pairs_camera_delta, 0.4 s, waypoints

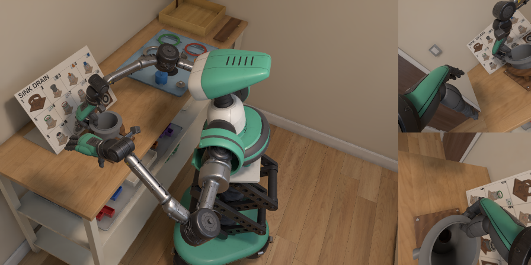R -442 -22 1507, 15 58 80, -93 36 -9, 0, tips 15 39 124, 22 51 125, 4 52 124, -12 47 122, -29 48 109. L -374 71 1221, -38 50 78, 77 64 -3, 96, tips 15 12 123, 21 -106 124, 4 -106 125, -13 -107 122, -28 -104 102. Base. Camera 1235, 10 -69 -72

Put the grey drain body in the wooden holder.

R: position x=+0 y=+3 z=+3 rotation rx=+0.1 ry=+0.1 rz=-0.2 grip=+1 thumb thumb_x=-5 thumb_y=-9 thumb_z=+0 index index_x=+0 index_y=+7 index_z=+1 middle middle_x=+0 middle_y=+7 middle_z=+0 ring ring_x=+1 ring_y=+7 ring_z=+0 little little_x=-4 little_y=+9 little_z=+2 | L: position x=+0 y=+0 z=+1 | base forward=+0 left=+0 turn_left=+0.0
